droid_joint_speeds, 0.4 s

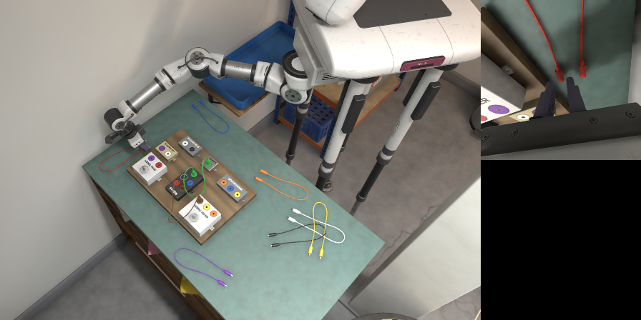R joints 33 94 -113 61 -73 90 5, 821 -80 38, -30 -10 -95, 33 -94 0, 20. Torso joints 682. Base. Camera 678 909 1385, -14 -52 -84, -97 23 2

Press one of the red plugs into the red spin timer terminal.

[-0.30, -0.14, -0.08, -0.56, 0.05, 0.31, -0.20, 0.82, 0.000, 0.000, 0.000, 0.000]
